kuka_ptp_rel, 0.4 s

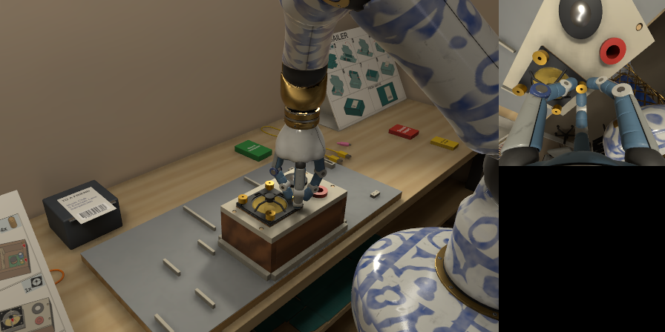R joints -63 45 -75 129 57 53 119, 405 13 138, 0 -1 -100, -98 -22 0, 18, tips 0 -17 147, 15 9 147, -15 8 147. Torso joints 592. Base. Camera -30 545 584, 64 -60 -49, -68 -73 0

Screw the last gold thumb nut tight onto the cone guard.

PTP_REL {A1 4.27, A2 -8.23, A3 7.33, A4 0.26, A5 -8.20, A6 -6.74, A7 -38.65}
GRIP(22.1)
SET_thumb({thumb_x 0.0, thumb_y -1.9, thumb_z -0.1})
SET_index({index_x 1.8, index_y 1.5, index_z 0.0})
SET_middle({middle_x -1.8, middle_y 0.7, middle_z -0.9})
SET_torso({t1 -1.1})
